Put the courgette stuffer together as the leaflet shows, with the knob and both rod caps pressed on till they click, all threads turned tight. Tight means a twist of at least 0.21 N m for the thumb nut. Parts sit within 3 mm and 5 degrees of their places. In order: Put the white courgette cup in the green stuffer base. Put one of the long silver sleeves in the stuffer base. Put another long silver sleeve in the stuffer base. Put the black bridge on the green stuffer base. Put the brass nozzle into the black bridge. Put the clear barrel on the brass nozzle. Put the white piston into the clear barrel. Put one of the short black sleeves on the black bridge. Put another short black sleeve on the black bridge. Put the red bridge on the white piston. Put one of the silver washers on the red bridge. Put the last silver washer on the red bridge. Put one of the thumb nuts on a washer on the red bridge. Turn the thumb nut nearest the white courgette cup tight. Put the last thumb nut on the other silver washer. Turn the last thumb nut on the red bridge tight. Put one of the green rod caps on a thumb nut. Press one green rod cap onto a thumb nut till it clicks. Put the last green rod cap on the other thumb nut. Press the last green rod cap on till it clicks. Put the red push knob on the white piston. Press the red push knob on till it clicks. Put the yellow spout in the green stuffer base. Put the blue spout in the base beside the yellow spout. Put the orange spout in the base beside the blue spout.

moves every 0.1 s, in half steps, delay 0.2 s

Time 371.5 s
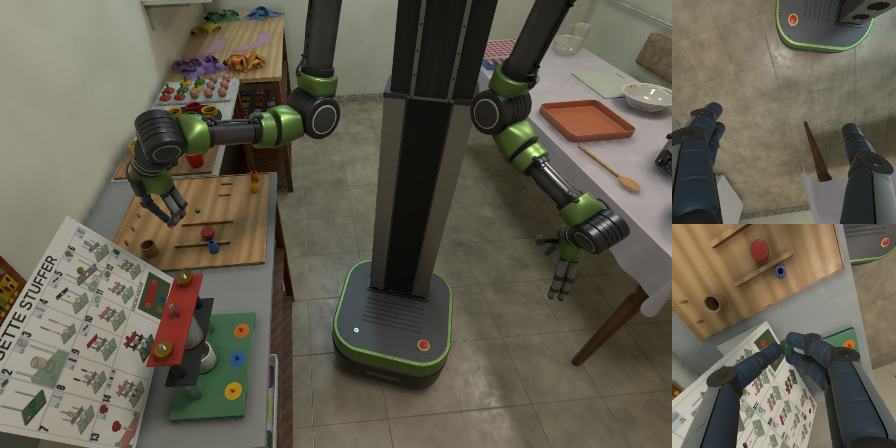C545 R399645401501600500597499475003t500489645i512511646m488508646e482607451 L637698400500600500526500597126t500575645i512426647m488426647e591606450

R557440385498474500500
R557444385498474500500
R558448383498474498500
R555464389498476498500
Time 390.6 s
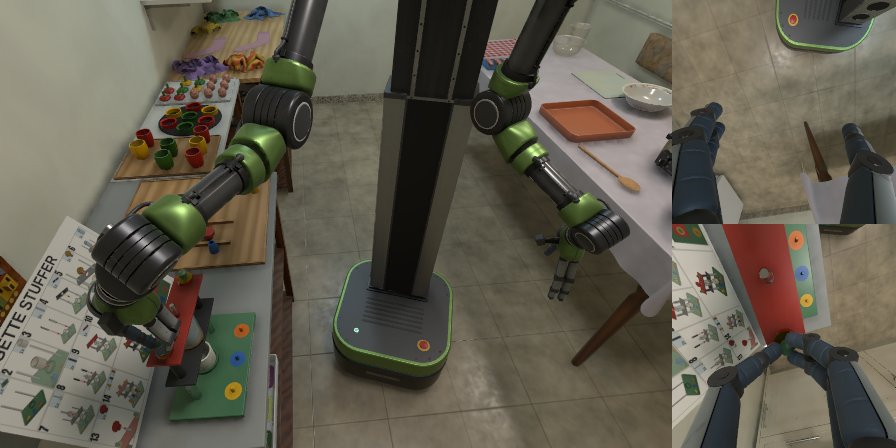C545 R420641323503600498599496489004t500490645i512510647m488510646e470583402 L637698400500600500526500597126t500575645i512426647m488426647e591606450

R500504502
hold
hold
hold
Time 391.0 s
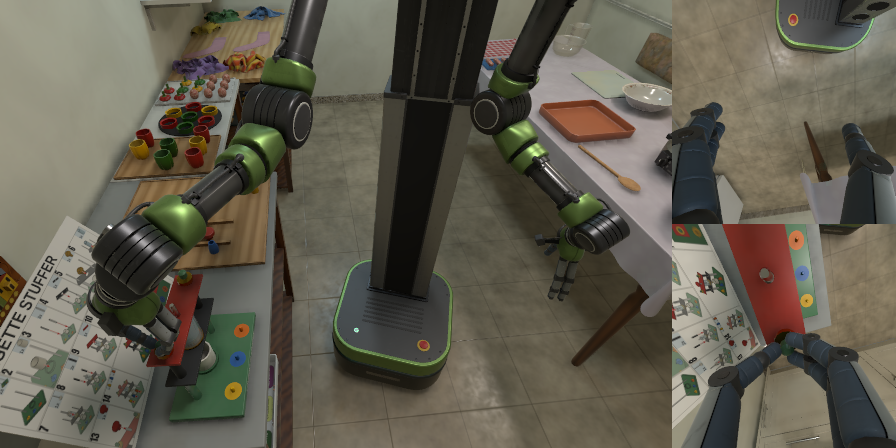C545 R420642323503600498599496489004t500489646i512510647m488510646e470583402 L637698400500600500526500597126t500575645i512426647m488426647e591606450

Rt500504499i500496499m500497499
Rt500501500i500499500m500499500
Rt500498500i500501500m500502500
Rt500497500i500503500m500503500
Rt500496500i500504500m500504500
Rt500496500i500504500m500504500
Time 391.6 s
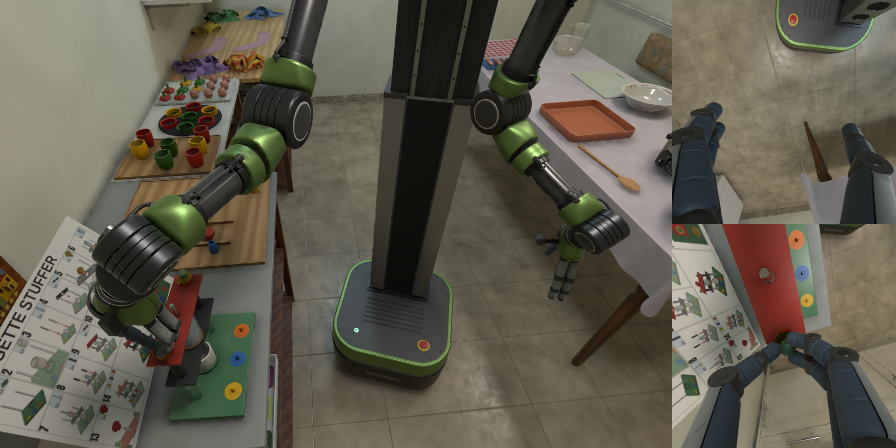C545 R420642323503600498599497489007t500488646i512512647m488512646e470583402 L637698400500600500526500597126t500575645i512426647m488426647e591606450

Ri500503500
Rm500501500
R502498502
hold
hold
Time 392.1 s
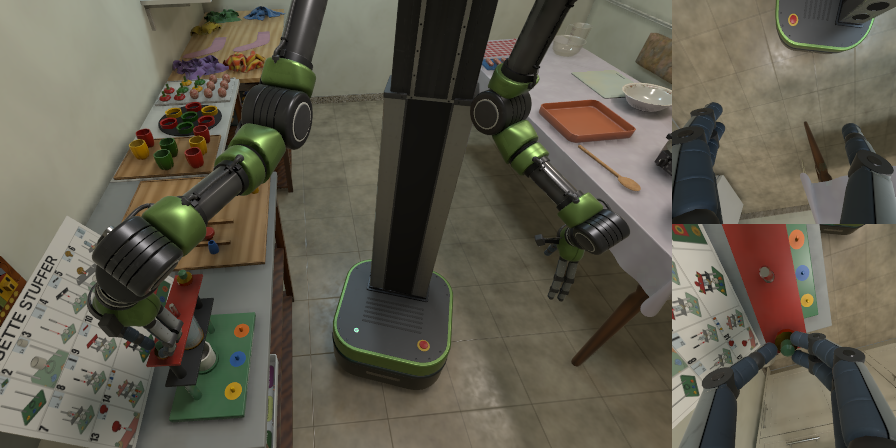C545 R420642323503600498599496489015t500484646i512516647m488516646e470583402 L637698400500600500526500597126t500575645i512426647m488426647e591606450

hold
R504478502502500504500
R510462501504500506500
R524462500504500506500
R534476498
R532490498502500502500
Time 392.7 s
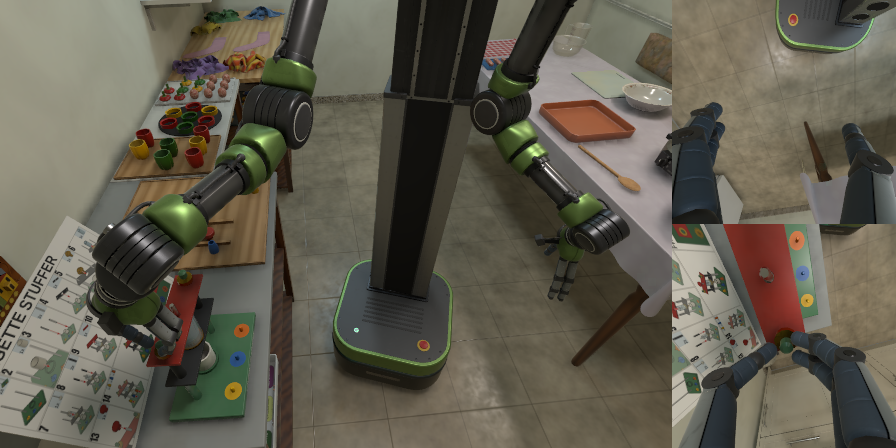C545 R420640323502600498599498489015t500483646i512516647m488516646e470583402 L637698400500600500526500597126t500575645i512426647m488426647e591606450

hold
hold
hold
hold
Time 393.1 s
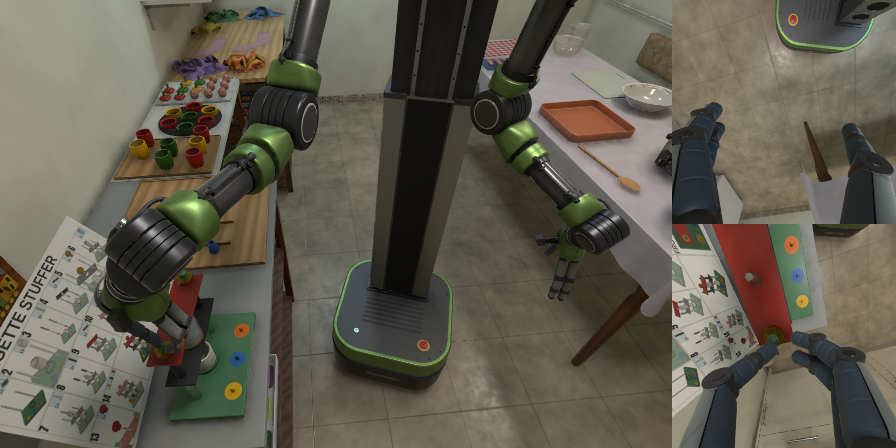C545 R425637323500600500599500489015t500483646i512516647m488516646e473584402 L637698400500600500526500597126t500575645i512426647m488426647e591606450

R502506504
R502514504
R502522504
R502528504t500499500
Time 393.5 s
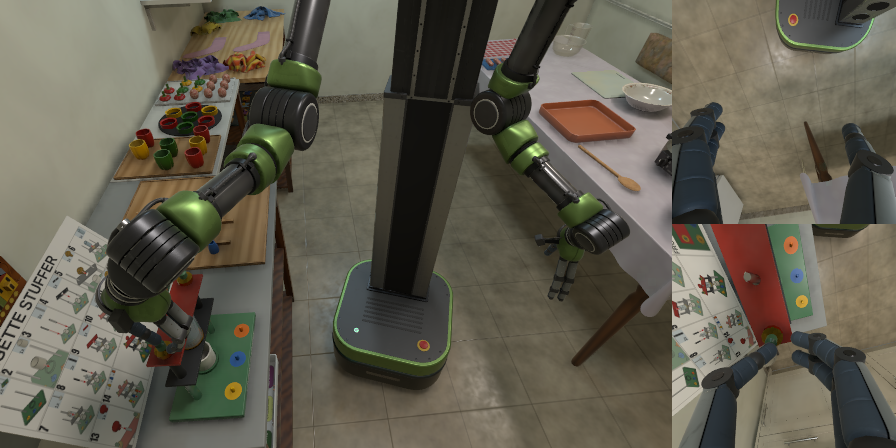C545 R425637323500600500599500489015t500483646i512516647m488516646e473584402 L637698400500600500526500597126t500575645i512426647m488426647e591606450

R502538502
R504548502
R504554502t500496502
R506560502
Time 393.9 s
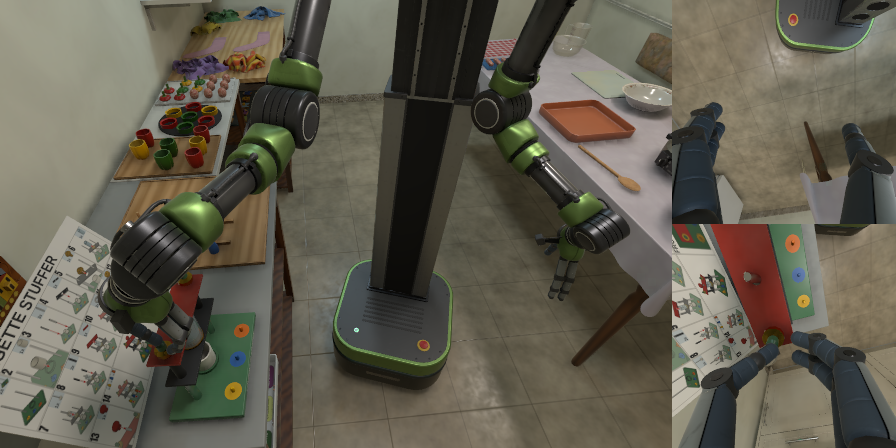C545 R424638323498600499599501489013t500486644i512516647m488516646e473583402 L637698400500600500526500597126t500575645i512426647m488426647e591606450

R508560503t500494504
Rt500492505
Rt500491506
R508558503t500490507
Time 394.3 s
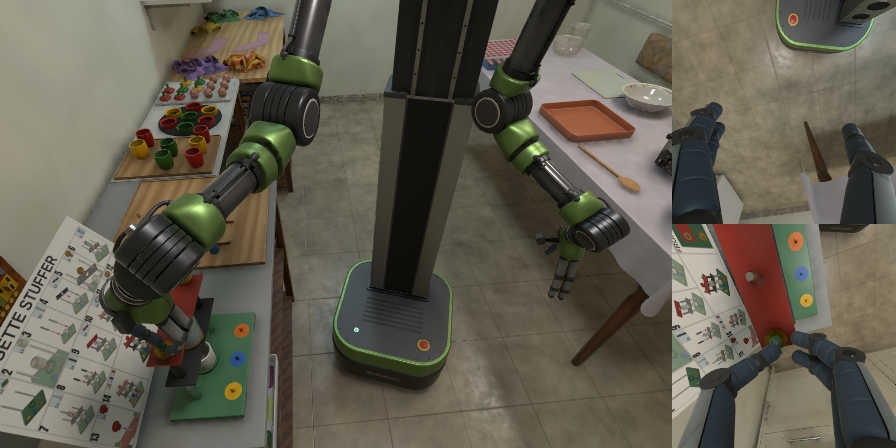C545 R424639323497600499599503488011t500488641i512516647m488516646e473583401 L637698401500600500526501597126t500575645i512426647m488426647e591606449

Rt500490507
Rt500489508
Rt500488508
Rt500487508
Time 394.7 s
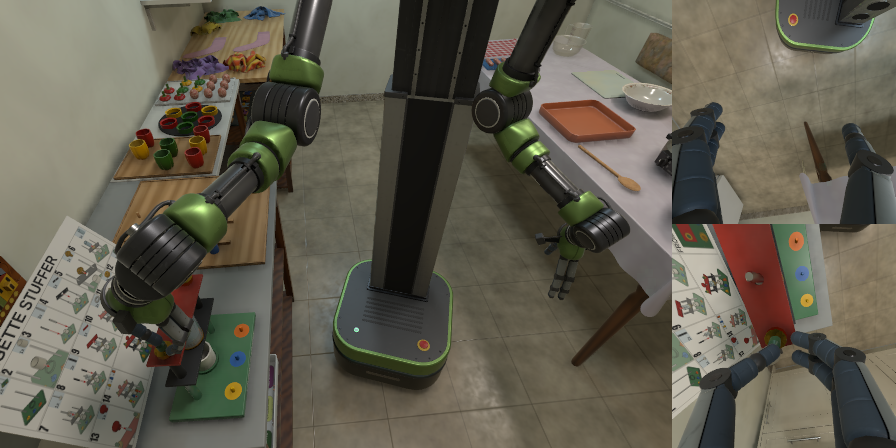C545 R424639323496600499599504488011t500487642i512516647m488516646e473583401 L637698401500600500526501597126t500575645i512426647m488426647e591606449

R508552503t500486507
R506538502t500485507
R504518502
R502494502
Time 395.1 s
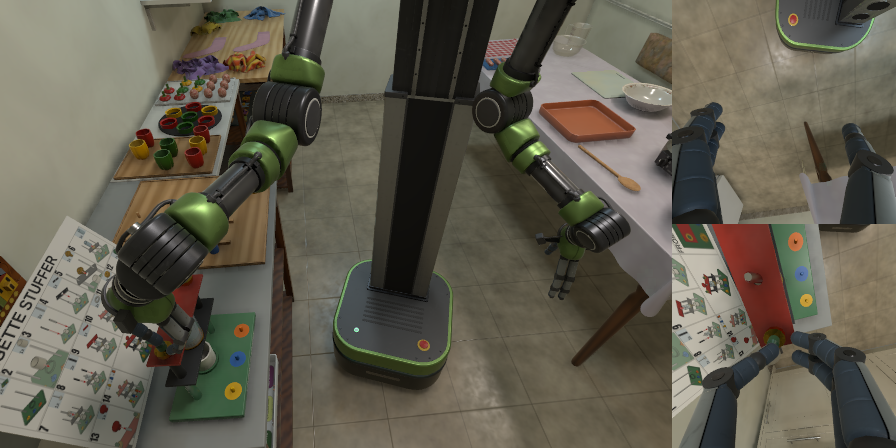C545 R425638323496600499599504488013t500485645i512516647m488516646e473583401 L638698401499600500526501597126t500575645i512426647m488426647e591606449

R500478502t500488504
R496468502
R498464504t500498499
R502470506t500508496
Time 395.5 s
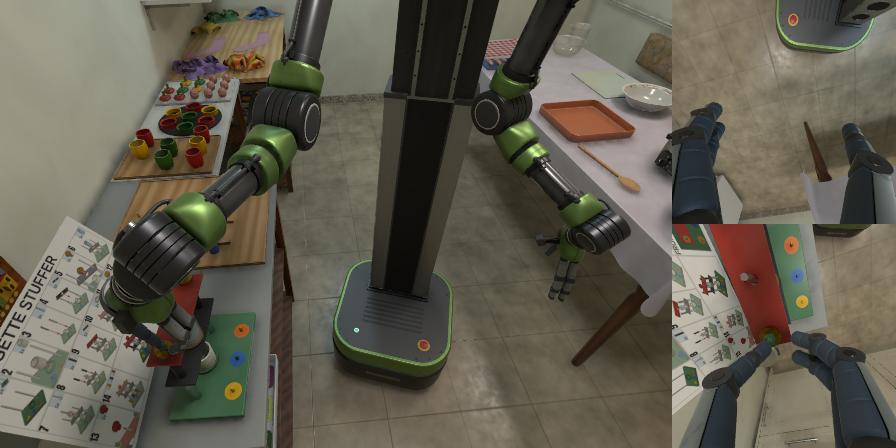C545 R425637322499600501599501489024t500475650i512516647m488516646e473584401 L637698400500600500526500597126t500575645i512426647m488426647e591606450

Rt500510495
hold
hold
hold
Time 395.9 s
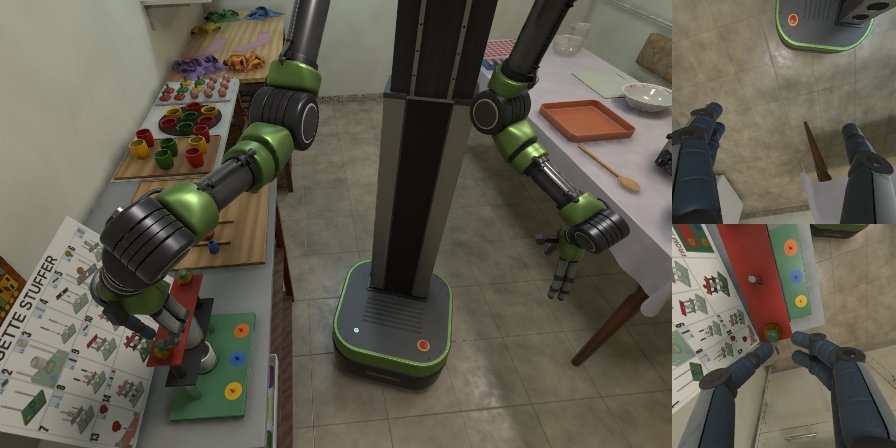C545 R425633323500600500599500489018t500481646i512516647m488516646e473584402 L637697400500600500526500597126t500575645i512426647m488426647e591606450

hold
hold
R502478504t500492500i500509499m500509500
R501456508t500483500i500517499m500518500
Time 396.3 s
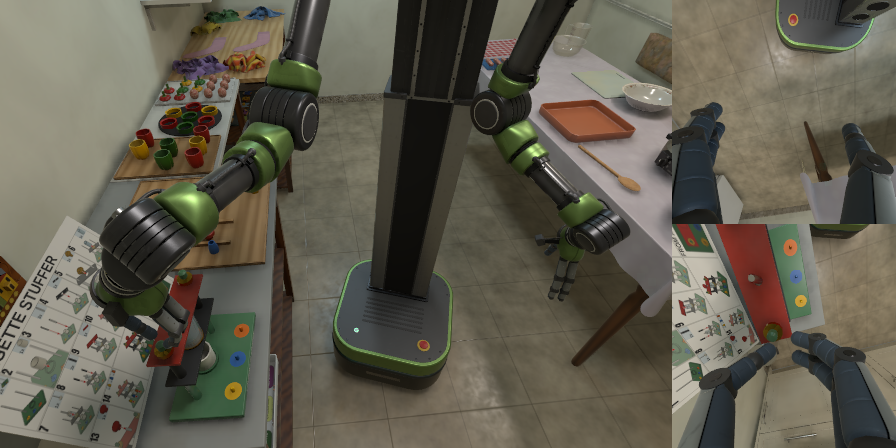C545 R425633323500600500599500489016t500482645i512516647m488516646e473584402 L637697400500600500526500597126t500575645i512426647m488426647e591606450

R494442530500498500500t500483500i500518500m500518500
R486446559i500512500
R478472595500496500500
R472498620500496500500t500498500
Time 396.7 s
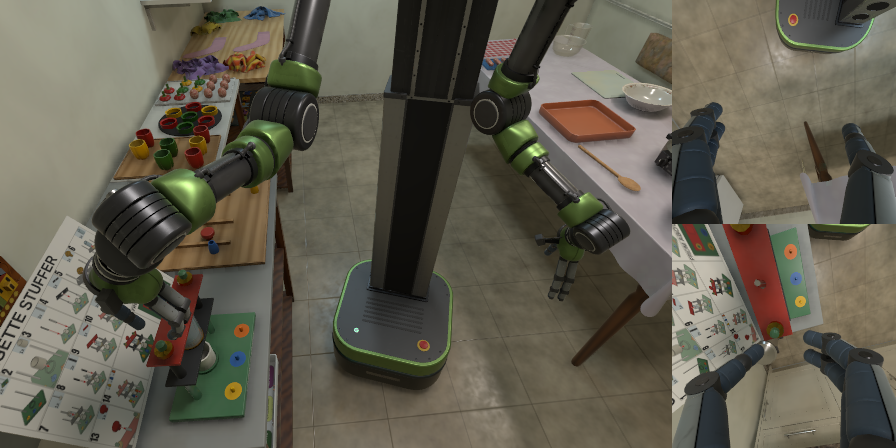C545 R424626325500600500599500489047t500467645i512531647m488531647e473584402 L637698400500600500526500597126t500575645i512426647m488426647e591606450

R469522636500494500500
R469534642500494500500
R469540640500494500500
R471544638
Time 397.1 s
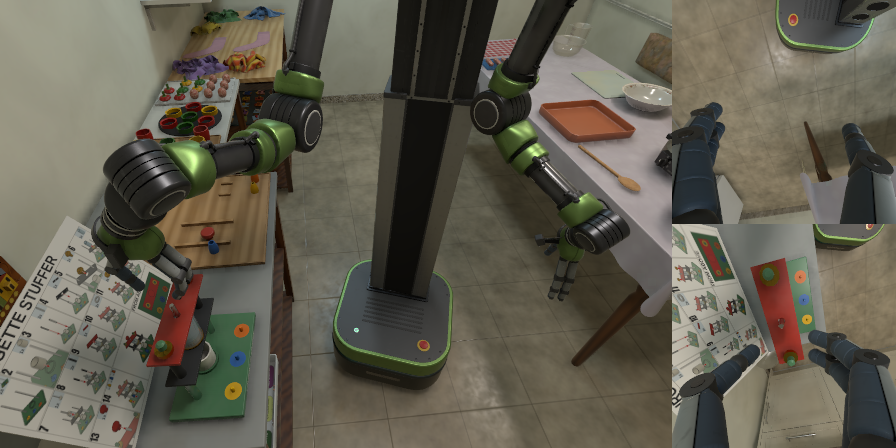C545 R420626343500600500600500492053t500464645i512535647m488535646e473593415 L637697400500600500526500597126t500575645i512426647m488426647e591606450

R471548636502494500500
R471550636502494500500
R471552636502494500500
R469552636500494500500
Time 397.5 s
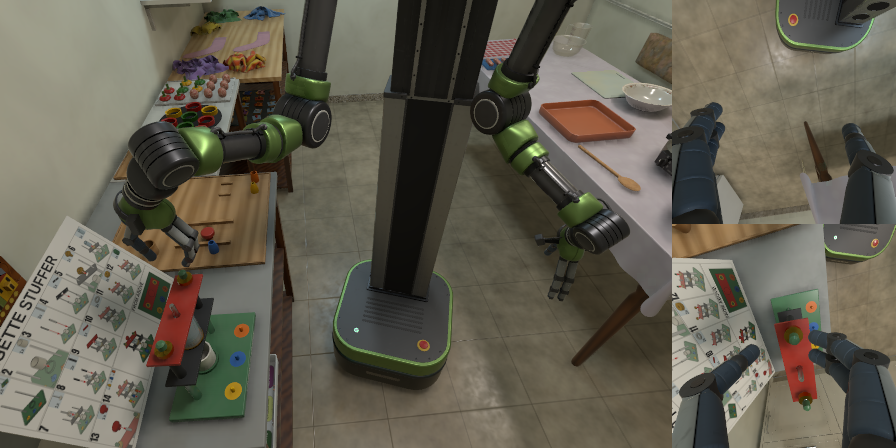C545 R415634366500600500600500495053t500464645i512535647m488535646e477602432 L637697400500600500526500597126t500575645i512426647m488426647e591606450

R469554636
R471556636500496500500
R471558634500496502500
R471558634500494502500
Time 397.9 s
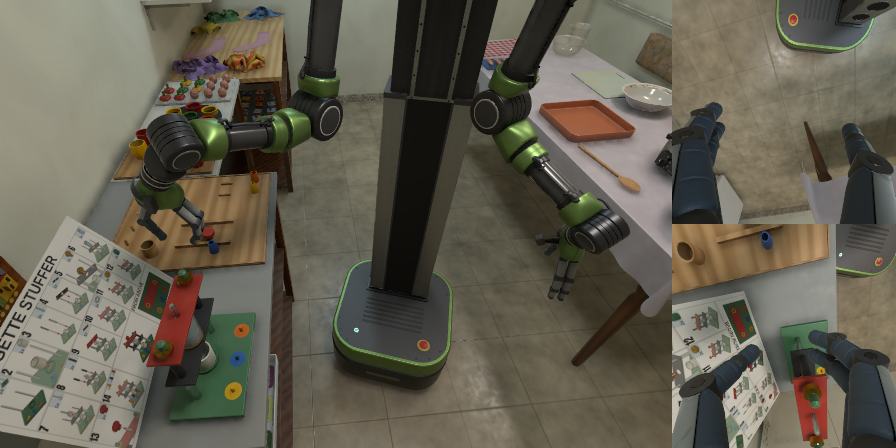C545 R410642388500600500600500498053t500464645i512535647m488535646e483606448 L637697400500600500526500597126t500575645i512426647m488426647e591606450

R471560632500494502500
R471562632500494500500
R472566630500494500500
R472570628
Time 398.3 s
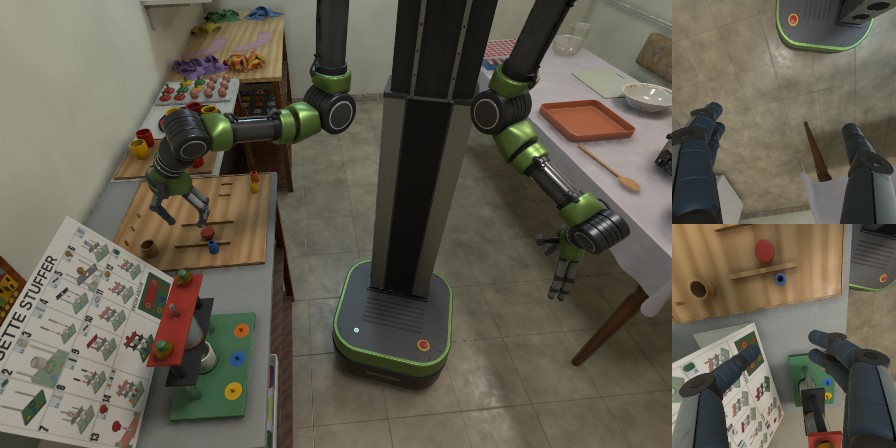C545 R404653412500600499600500502053t500464645i512535647m488535646e493608460 L637698400500600500526500597126t500575645i512426647m488426647e591606450

R474576625502494502500
R475582615
R482594589502496502500
R488600557
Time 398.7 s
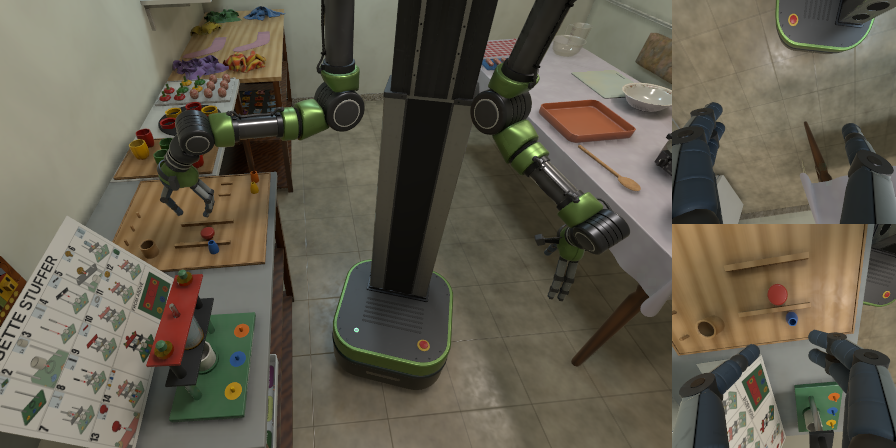C545 R400664430501600499600499505053t500464645i512535647m488535646e497608462 L637697400500600500526500597126t500575645i512426647m488426647e591606450

R496590530
R499572512
R502544504
R502522502
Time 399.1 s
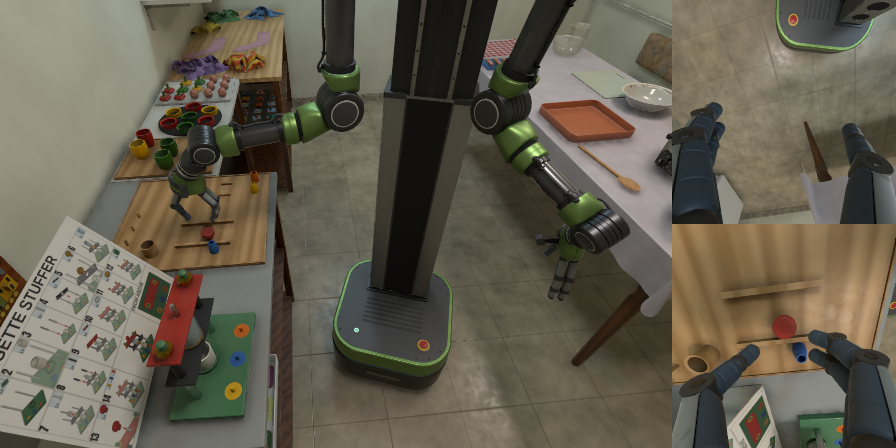C545 R398680439500600500600500506053t500464645i512535646m488535646e497608462 L637697400500600500526500597126t500575645i512426647m488426647e591606450

hold
hold
hold
R500514502
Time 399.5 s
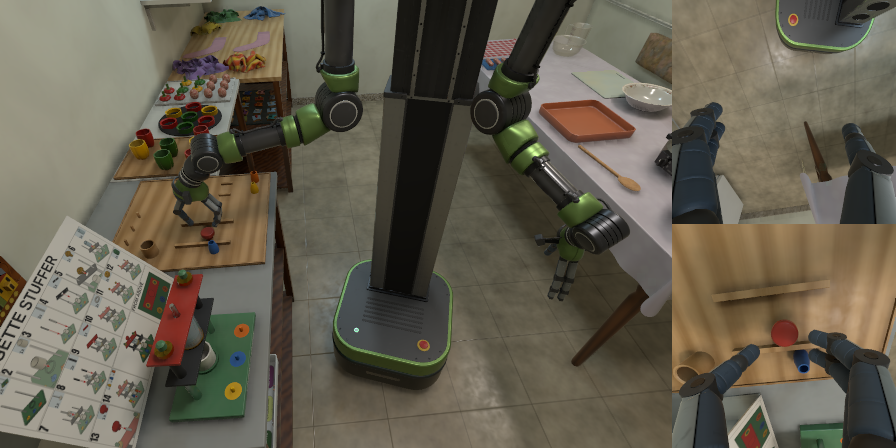C545 R398683439500600500600500506053t500464645i512535647m488535646e497608461 L637698400500600500526500597126t500575645i512426647m488426647e591606450

R500530502
R500546502
R500552502
R500548502
R502540500
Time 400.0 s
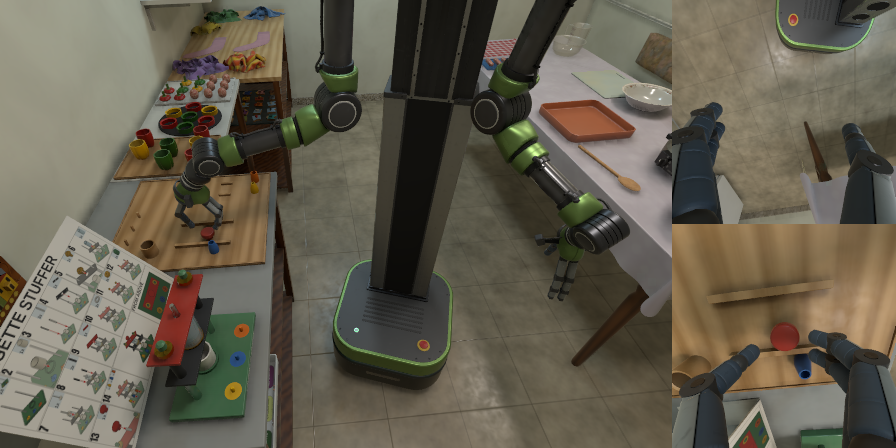C545 R398687439500600500600500506053t500464645i512535646m488535646e496608461 L637698400500600500526500597126t500575645i512426647m488426647e591606450

R502526500
hold
hold
hold
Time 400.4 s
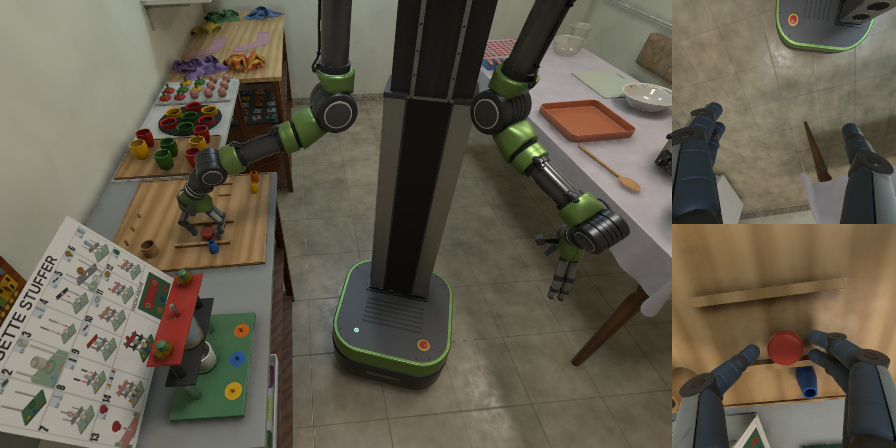C545 R398694439500600500600500506053t500464645i512535647m488535646e494608461 L637698400500600500526500597126t500575645i512426647m488426647e591606450

hold
Rt500505500i500495500m500495500
hold
Rt500505500i500495500m500495500
Rt500505500i500495500m500495500
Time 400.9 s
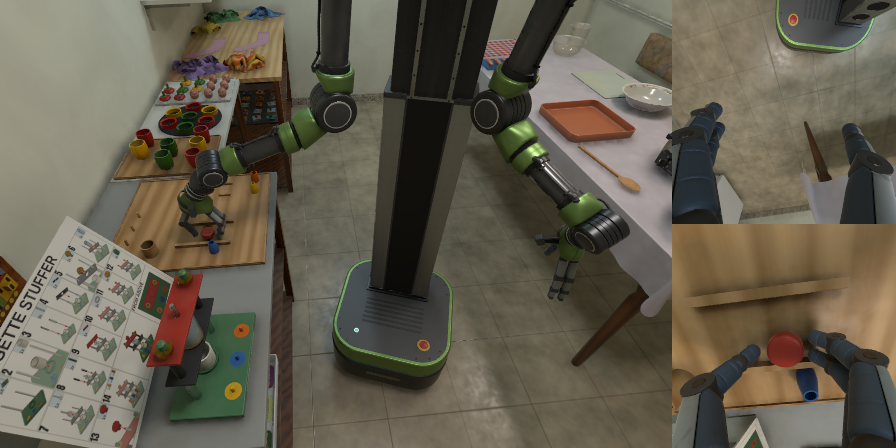C545 R398695439500600500600500506050t500466645i512533647m488533647e493608461 L637698400500600500526500597126t500575645i512426647m488426647e591606450

Rt500505500i500495500m500495500
Rt500505500i500495500m500495500
Rt500505500i500495500m500495500
Rt500505500i500495500m500495500
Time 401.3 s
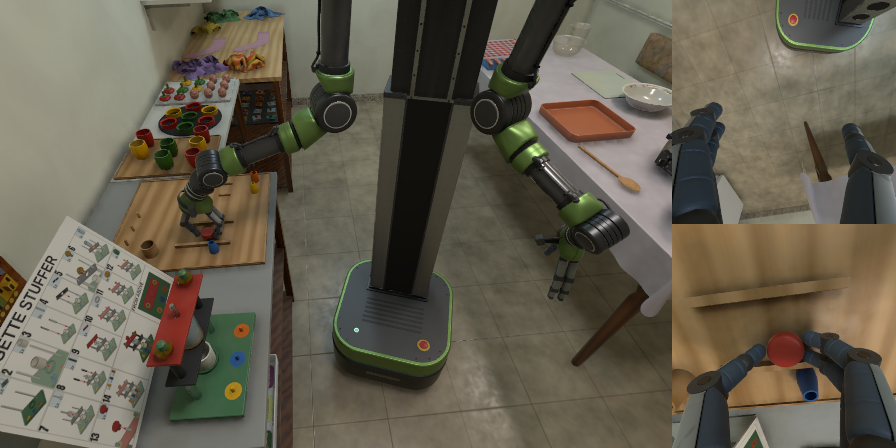C545 R398695439500600500600500506036t500473645i512526647m488526646e493608461 L637698400500600500526500597126t500575645i512426647m488426647e591606450

Rt500499500i500499500m500499500
Rt500506498i500496499m500496499
Rt500512496i500491497m500492497
Rt500518494i500488496m500488496
Ri500488496
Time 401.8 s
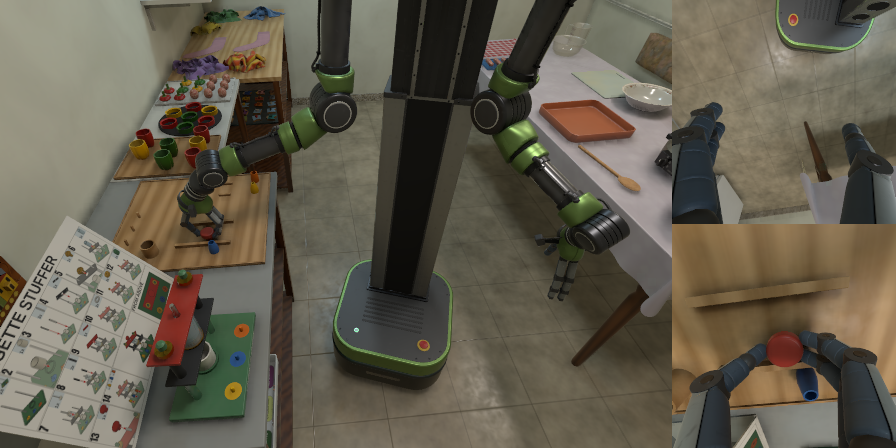C545 R398695439500600500600500506033t500474645i512525647m488524647e493608461 L637698400500600500526500597126t500575645i512426647m488426647e591606450

Ri500488497m500488497
Rt500515495
hold
hold
R500480500
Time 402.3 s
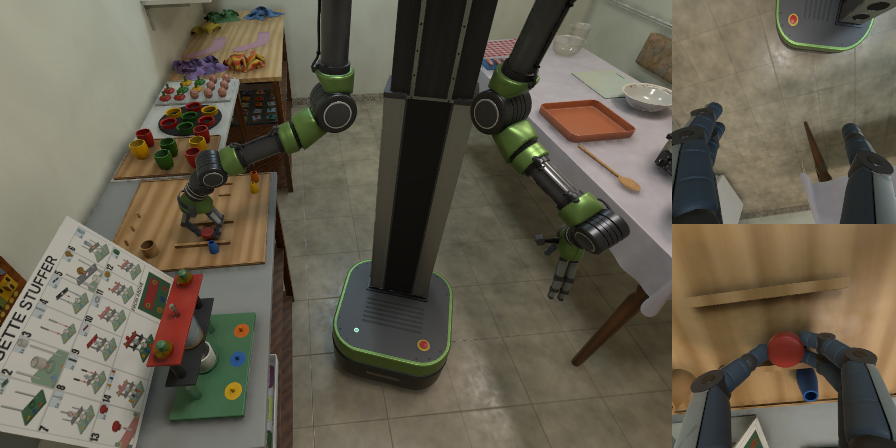C545 R398695439500600500600500506031t500476645i512524646m488524646e493608461 L637698400500600500526500597126t500575645i512426647m488426647e591606450

R498458496
R494434476
R487418451
R483410425
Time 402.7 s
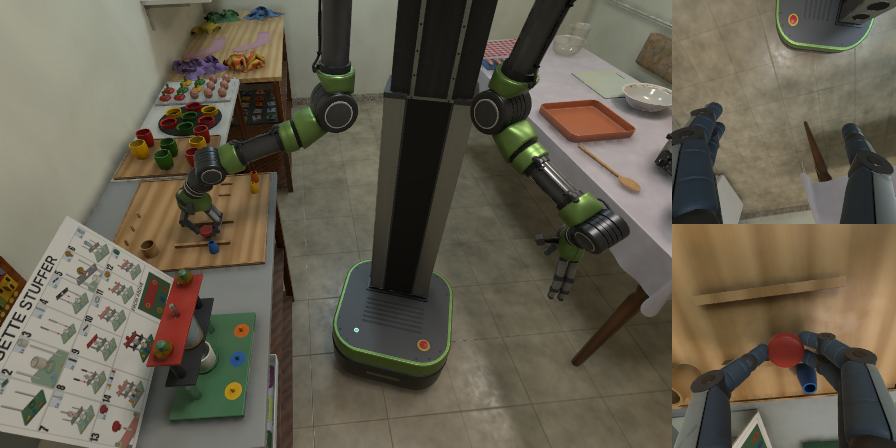C545 R397691439500600500600500506031t500476645i512524647m488524646e494608461 L637698400500600500526500597126t500575645i512426647m488426647e591606450

R482408407
R485410395
R489412389
R493414387498498498500
